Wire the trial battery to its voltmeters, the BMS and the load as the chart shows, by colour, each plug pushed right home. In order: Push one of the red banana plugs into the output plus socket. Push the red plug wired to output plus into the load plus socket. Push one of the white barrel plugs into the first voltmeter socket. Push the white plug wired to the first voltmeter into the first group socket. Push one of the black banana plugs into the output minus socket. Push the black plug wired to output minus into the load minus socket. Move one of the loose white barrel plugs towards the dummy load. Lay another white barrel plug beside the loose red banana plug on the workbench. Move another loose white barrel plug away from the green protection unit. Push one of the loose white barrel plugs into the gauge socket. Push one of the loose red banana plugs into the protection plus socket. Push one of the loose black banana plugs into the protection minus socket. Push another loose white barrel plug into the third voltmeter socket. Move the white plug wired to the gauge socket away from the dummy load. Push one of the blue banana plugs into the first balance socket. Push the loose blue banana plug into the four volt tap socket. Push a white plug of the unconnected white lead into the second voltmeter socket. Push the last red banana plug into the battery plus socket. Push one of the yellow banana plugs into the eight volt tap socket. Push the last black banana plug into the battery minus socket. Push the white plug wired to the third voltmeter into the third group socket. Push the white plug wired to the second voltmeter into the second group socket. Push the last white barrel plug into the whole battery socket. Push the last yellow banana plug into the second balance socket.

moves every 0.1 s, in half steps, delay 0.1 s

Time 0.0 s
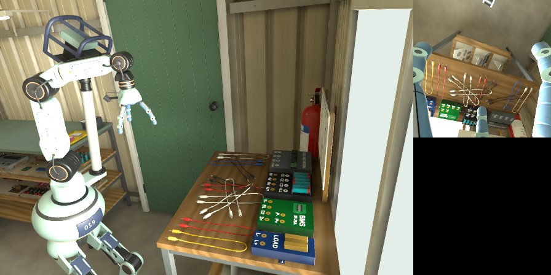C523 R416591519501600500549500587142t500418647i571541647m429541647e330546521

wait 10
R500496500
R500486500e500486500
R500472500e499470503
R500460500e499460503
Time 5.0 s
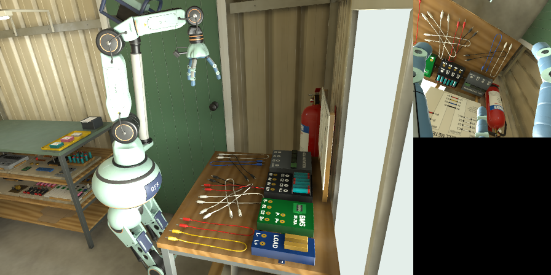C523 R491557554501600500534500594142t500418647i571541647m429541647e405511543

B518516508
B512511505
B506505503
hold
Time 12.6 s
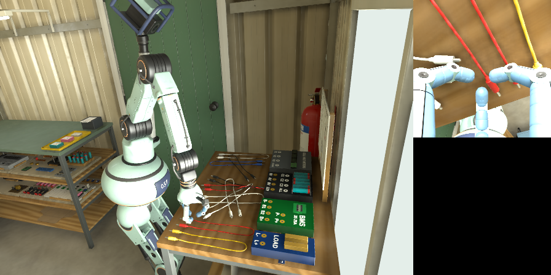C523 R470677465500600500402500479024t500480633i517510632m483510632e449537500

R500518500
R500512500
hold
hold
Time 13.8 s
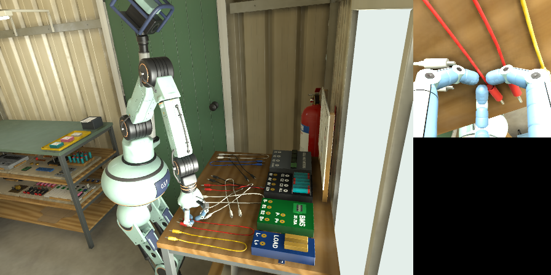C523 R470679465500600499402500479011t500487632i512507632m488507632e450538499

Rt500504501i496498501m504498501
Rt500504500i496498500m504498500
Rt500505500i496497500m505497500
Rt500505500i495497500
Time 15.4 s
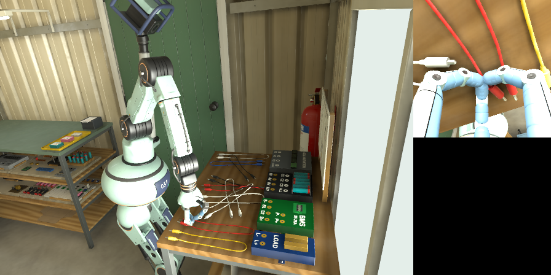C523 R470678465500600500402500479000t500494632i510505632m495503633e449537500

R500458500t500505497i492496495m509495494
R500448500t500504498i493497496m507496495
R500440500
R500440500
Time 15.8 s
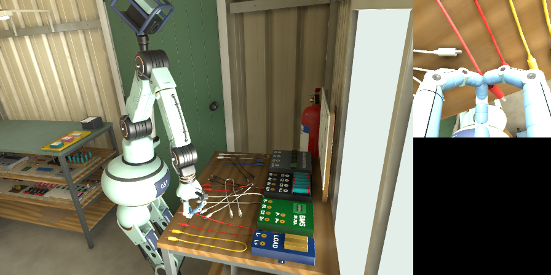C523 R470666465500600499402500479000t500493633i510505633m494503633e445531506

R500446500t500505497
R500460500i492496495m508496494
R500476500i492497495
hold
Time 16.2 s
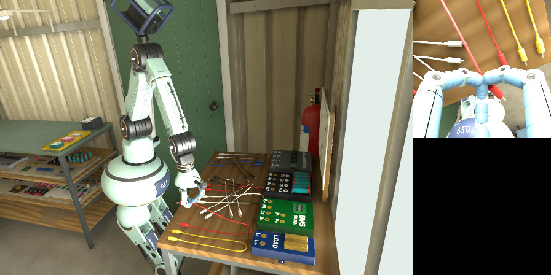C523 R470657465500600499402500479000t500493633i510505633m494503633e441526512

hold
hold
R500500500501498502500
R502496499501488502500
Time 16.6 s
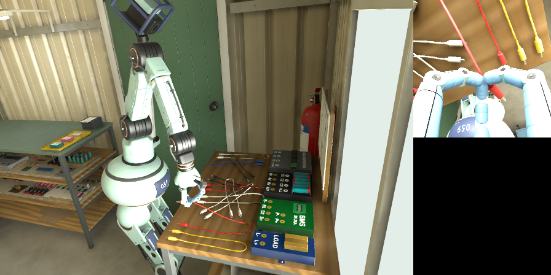C523 R470657465500600500402500479000t500493633i510505633m494503633e441526512

R504490499499476502500
R510484497495456506500
R515480495496440507500
R521482492497434509500
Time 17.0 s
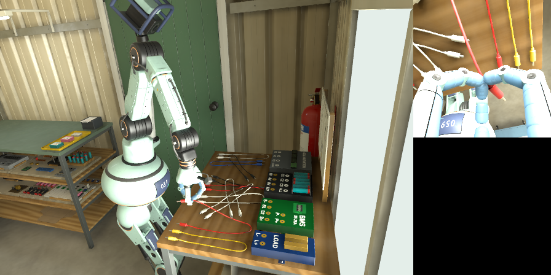C523 R471654465497600497411496455000t500493633i510505633m494503633e441525513

R522484491497434509500t500506495i490495493m510495492
R524486491497434511500t500507495i489495492m511494491
R526486490495434512500t500508494i488494491m512493490
R530488489495434512500t500509494i487493490m513493489
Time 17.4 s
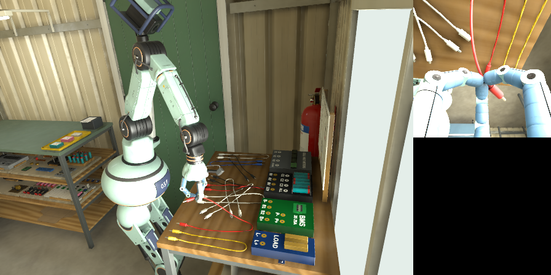C523 R476651463491599492445488417000t500494632i510505633m494503633e443525515

R533490490498434513500t500510493i486493489m515492488
R532490488498434515500
R532490488497434518500
R534492488497434518500i486492489
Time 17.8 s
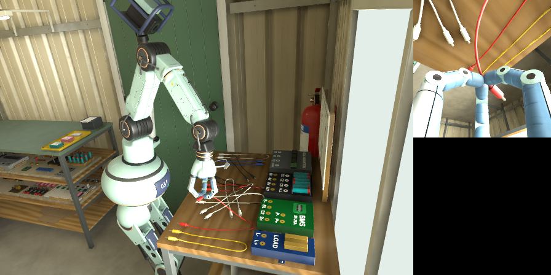C523 R484648460486597482500482402000t500494632i510505633m494503633e448527516

R534492488497434520500
R536492487498434521500
R538492487498436521500
R538494487498436521500
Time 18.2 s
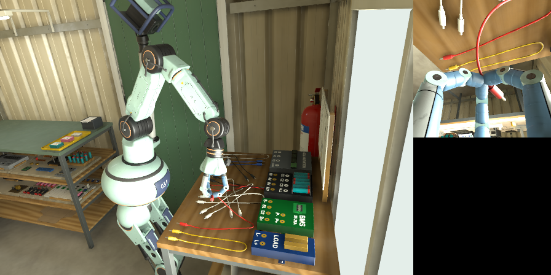C523 R491646457482595474545484412000t500494632i510505633m494503633e452529516

R538494487499438523500
R538494487497438526500
R540494486498438528500
R538496487498440530500
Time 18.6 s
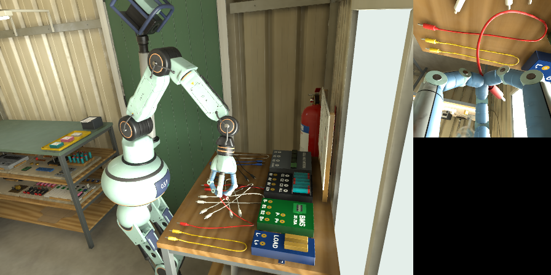C523 R499645454480591463583496444000t500494632i510505633m494503633e457532517

R540498486496440530500
R542498486496440530500
R542496486497440532500
R542498486496442535500
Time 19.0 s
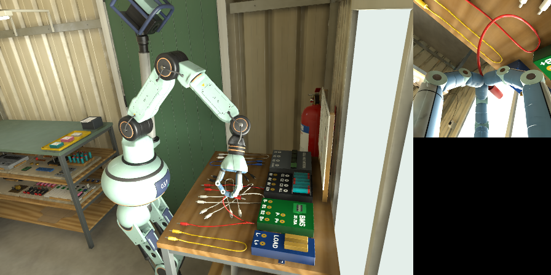C523 R510644450478584450598521492000t500494632i509505633m494503633e464538517

R544498485494444537500
R544500485495444539500
R544500485495446539500
R545502485493448540500
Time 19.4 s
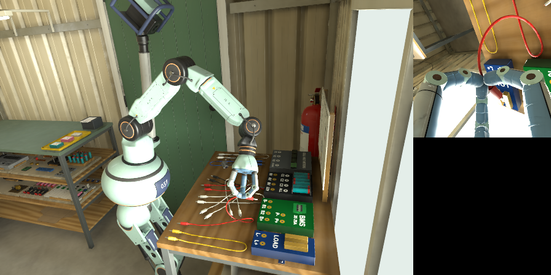C523 R519643446479575438582548530000t500494632i509506633m494503633e471544518

R547502484493448542500
R547504484493448546500
R547504484491450547500
R549506481491452547500
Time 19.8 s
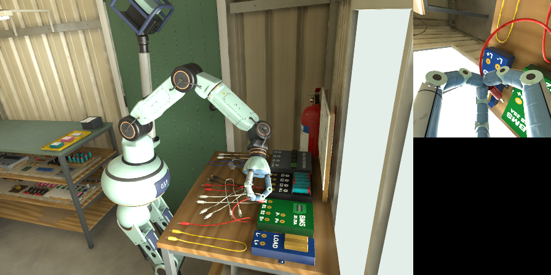C523 R528643443480566428550570551000t500494632i509506633m494503633e476549518

R549508481491454548500
R551512483488454551500
R551514483488456550500
R549516483487462548500
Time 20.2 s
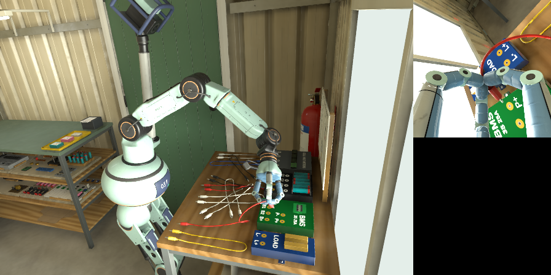C523 R540645439485553417501584554000t500494632i509506633m494503633e483560518

R545518483488468543500
R544526485490478528500
R538528487491486513500
R524526491
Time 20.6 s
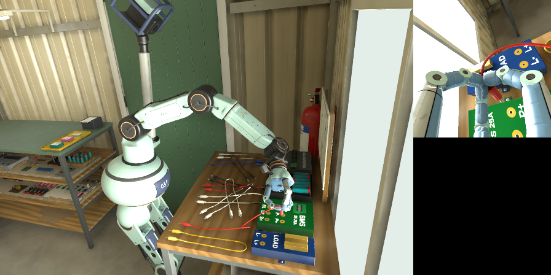C523 R550650435489543410467584544000t500494632i509506633m494503633e489572518

R515520494
hold
R502502499
Rt500507495i490494492m511494491
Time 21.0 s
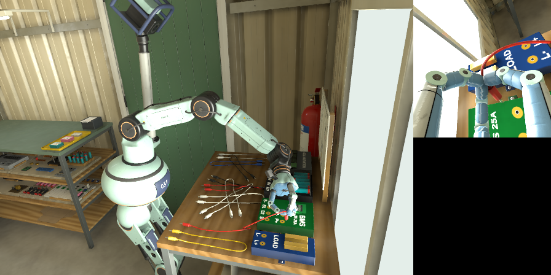C523 R553653434490542410466584542000t500494632i509506633m494503633e491579517

Rt500504497i494496495m508496495
hold
hold
hold
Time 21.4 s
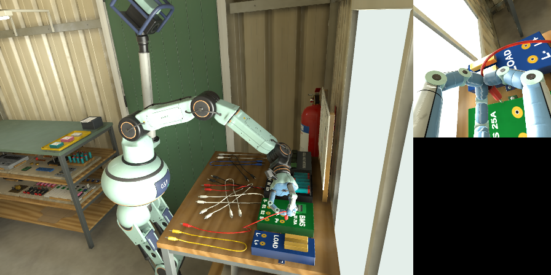C523 R553653434490542410466584542000t500493632i509506633m494503633e491579517

hold
hold
hold
hold
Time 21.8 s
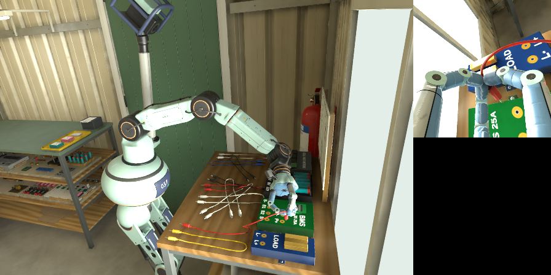C523 R553653434490542410466584542000t500493632i509506633m494503633e491578517

hold
hold
hold
hold
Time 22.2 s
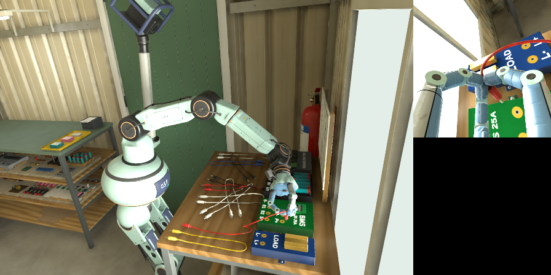C523 R553653434490542410466584542000t500493632i509506633m494503633e491578517

R495510512
R488518522t500505497
R490516522i493495495m509496494
R494512516i492495494
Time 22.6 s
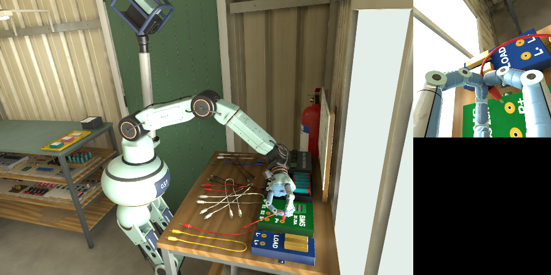C523 R551656437490541410466584542000t500493633i509506633m494503633e491578518

R497508509t500506496m509495493
R499502502
hold
Rm510495493
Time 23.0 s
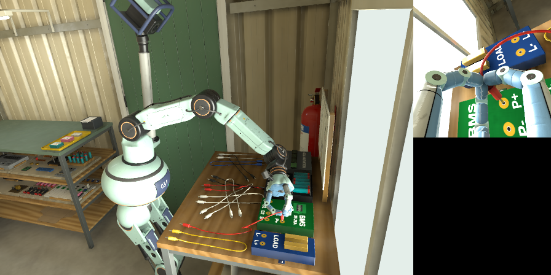C523 R550657439490542410466584542000t500493633i509506633m494503633e491578519

hold
Ri491495493
hold
hold
R498502501
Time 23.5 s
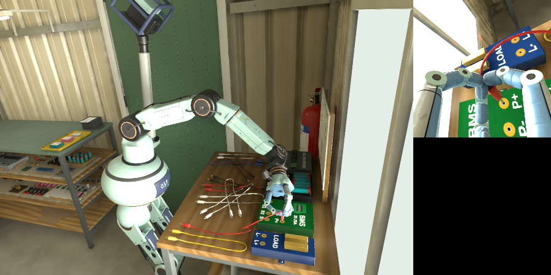C523 R550657439490542410466584542000t500493633i509506633m494503633e491578519

R500504500
R501508498
R501510498
R503510497
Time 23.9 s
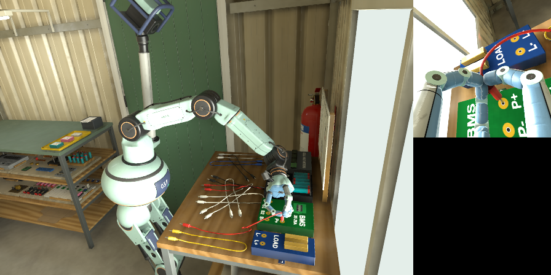C523 R550658438490542410466584542000t500493633i509506633m494503633e492579519

R503504503
R503500510502500499500m510495492
R504498513514500498500t500507495
R502500514529500498500m511495492
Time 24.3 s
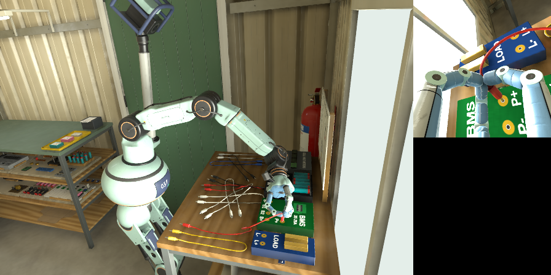C523 R551658439491543410466583544000t500493633i509505633m494502633e492579519

R501502512537500497500t500508495i489494492m512494491
R503504510541500496500t500509494i488494491m513494490
R505506509540500494500t500510493i487494490m514493489
R504506505540500494500i486493489m515493487
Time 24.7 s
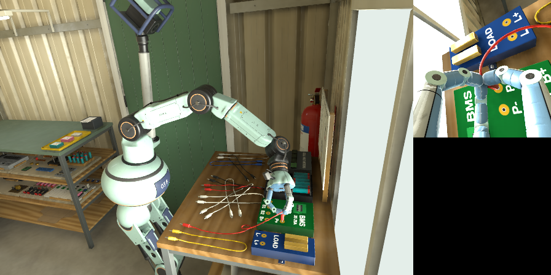C523 R552659442492566425468570564000t500493633i509504633m494502633e489572517

R501506504541500496500t500510492
R500508500541500496500
R501508498541500496500t500508494i490496492m513495490
R501504496540500494500t500506497i493498495m510496494
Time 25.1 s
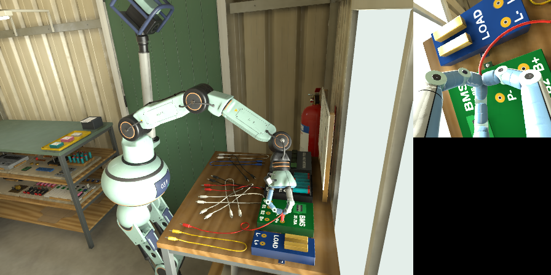C523 R552660443494585447470549582000t500493632i508503632m494502633e486570512

R501504498540500494500t500504497i495499496m508497495
R501504498541500496500t500504498i496500497m507498496
R499504498537500497500i495500497m507497496
R499506498532502497500
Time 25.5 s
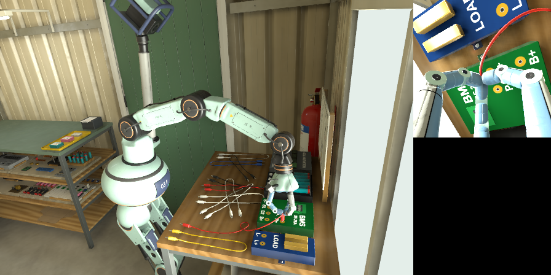C523 R552661443497597474471524593000t500493632i510503632m494503633e483574505

R500508500520510496500i494499497m507496495
R498512501508524498500t500505497i493499496m508496494
R497516503502532501500i492499496m509496494
R496520501502534501500t500506496i492498496m510496493
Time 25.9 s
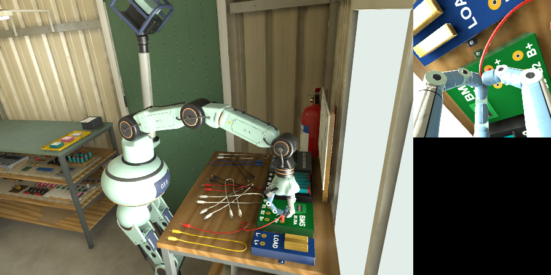C523 R552661444497599486483514598000t500493632i510502631m494502633e483581500

R496520501502534501500i491498496m510495493
R496522501501536502500t500507495i491498495m511495492
R496526501501536502500i490498495m512494492
R499526502501534502500t500508495i490497495m512494491
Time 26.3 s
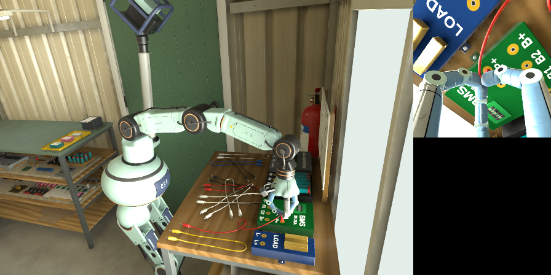C523 R551663444494599488508513599000t500493632i509502630m494502633e484586499

R499520502501524502500i489497495m513494491
Rt500509494i489497495m514494490
R501520502501504502500i488497494m514494489
Rt500510493m515493489
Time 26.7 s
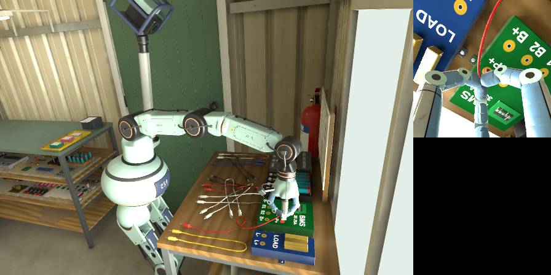C523 R551663444493599489522513597000t500493632i509501629m494502632e484590498

Rm515493488
Ri488496494
R501516502t500507495i491498496m512495491
R501510502t500498498i499502500m501501496
R501504502t500489500i507507503m491507500
R501500502t500487501i509508504m489509501
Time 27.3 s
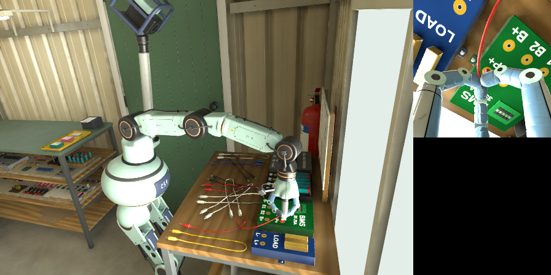C523 R551664444492599489522512597001t500492631i509501628m493502631e484591498

R500494500t500488502i509509505m490508502
R498490501t500495501i505506503m495504501
R496482499t500499500i501502501m498501500
R492470500t500501500
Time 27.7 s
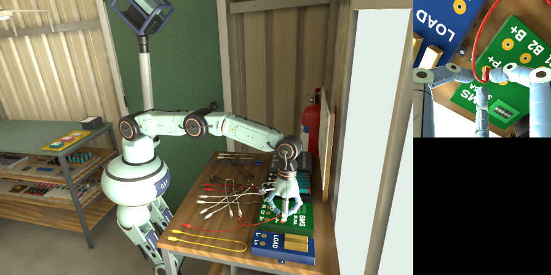C523 R551662444492599489522512597026t500479633i518510633m483510633e484589499

R474454504501512502500
R448444509502526506500
R437450512503542503500
R439464512500558500500
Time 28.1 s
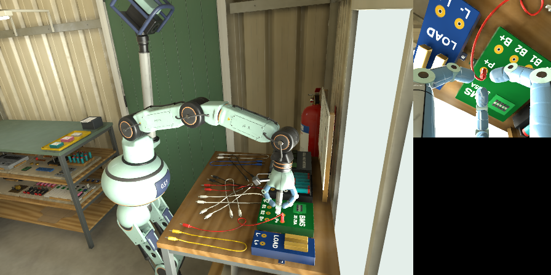C523 R545653445489599490531512594025t500480633i518510633m483510633e481577500

R443478511498568501500
R445484510498570501500
R445488510498568499500
R447488510498566499500
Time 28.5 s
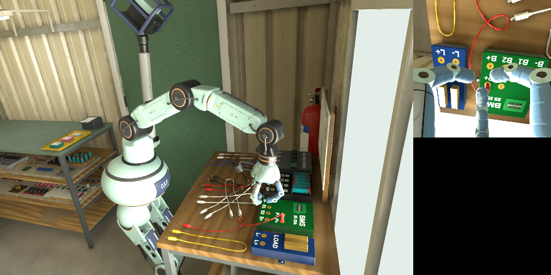C523 R531647448487599496576513564025t500480633i518510633m483510633e472558501

R447490510496568499500
R448494509496566499500
R448496509496568499500
R450496508496568501500
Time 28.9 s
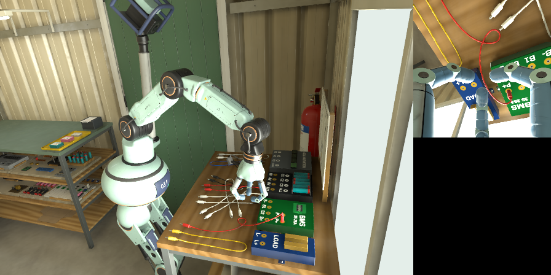C523 R521645449488599499596512524025t500480633i518510633m483510633e467550503

R450496508496568501500
R450498508494568500500
R453498510494566500500
R455498509496566499500
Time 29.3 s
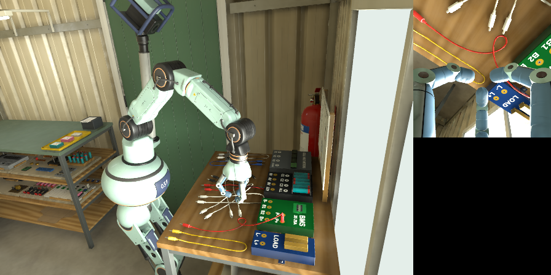C523 R510645451488599501595511472025t500480633i518510633m483510633e461543504

R452500508496568499500
R452502508494568500500
R455500509494568500500
R457500509496566501500
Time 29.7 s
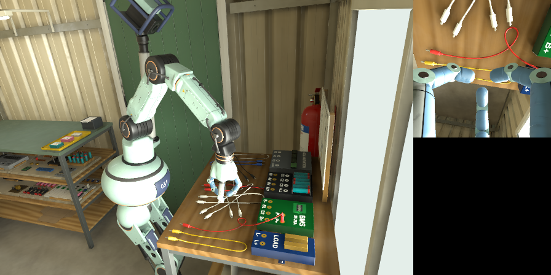C523 R498645453491600502565508424025t500480633i518510633m483510633e453535507

R457504509496566501500
R458504506496566499500
R459504508496566499500
R459504508496568499500
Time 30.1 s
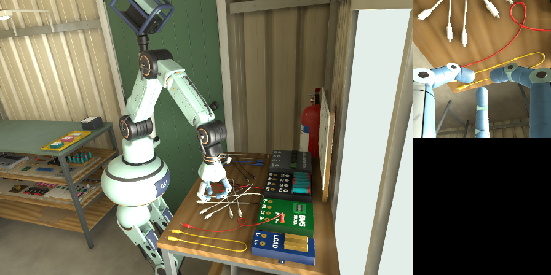C523 R489645455493600503519505402025t500480633i518510633m483510633e448531508

R461504507496568499500
R461504507496566501500
R462506507496566501500
R464506506496566499500
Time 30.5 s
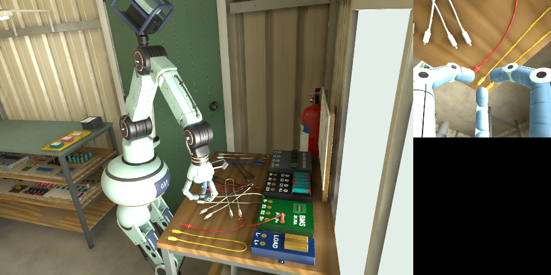C523 R480646457496600503468502405025t500480633i518510633m483510633e443528510

R464508506496566499500
R466508506496566499500
R469510507496566499500
R471510507498568501500
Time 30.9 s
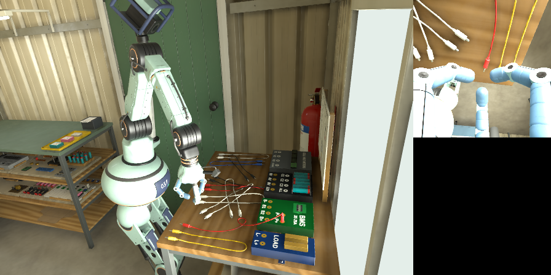C523 R472648458498600502425500433025t500480633i518510633m483510633e440526511

R478510504498562499500
R484512503498554499500
R488510503498540501500
R496506501498526501500
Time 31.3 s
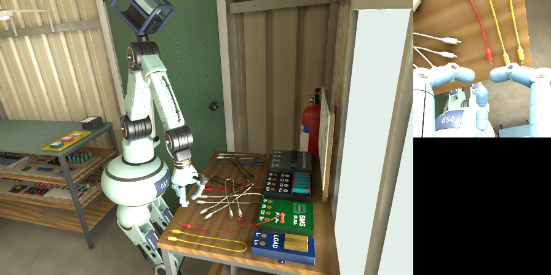C523 R468651459500600501404500472025t500480633i518510633m483510633e438525511

R498504501500514500500
R500502500500504500500
hold
hold
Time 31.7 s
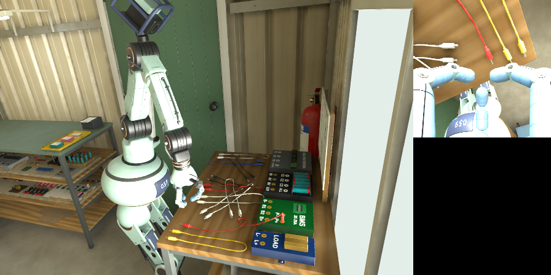C523 R468651459500600500402500481025t500480633i518510633m483510633e438525511

R501518498500508500500
R505538494500516500500
R509560489500524500500
R511572486500530500500
